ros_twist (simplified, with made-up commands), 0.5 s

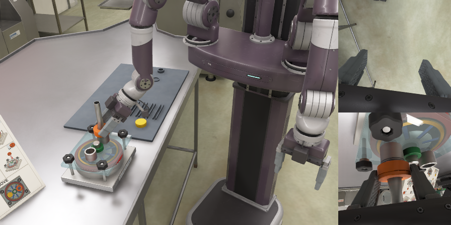R 480 -319 944, 59 -40 -70, 56 83 -1, 55. L 377 312 992, 0 0 -100, 0 100 0, 94. Base. Camera 1070 435 1630, -65 -51 -56, -60 80 -3

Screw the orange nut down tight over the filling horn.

right_twist: {linear: {x: 0.001, y: 0.000, z: -0.001}, angular: {x: 0.00, y: 0.00, z: -1.24}}
right_gripper: {position: 0.045}
left_twist: {linear: {x: 0.001, y: 0.000, z: 0.000}, angular: {x: 0.00, y: 0.00, z: 0.00}}
left_gripper: {position: 0.094}
cmd_vel: {linear: {x: 0.000, y: 0.000}, angular: {z: 0.000}}
